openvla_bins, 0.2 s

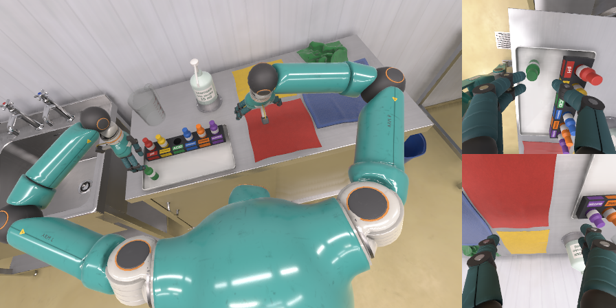R 93 -155 764, 8 10 99, -97 25 5, 126, tips 0 -75 146, 12 74 147, -12 74 147. L -331 22 812, 17 49 85, -19 -83 52, 42, tips 0 30 146, 12 -29 146, -12 -29 147. Base. Camera 1665, -18 -50 -85

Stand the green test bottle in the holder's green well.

128 128 128 128 128 128 255 128 128 128 128 128 128 128 128 128 130 135 127 128 128 128 85 128 128 128 128 128 128 128 128 128 128 128 128
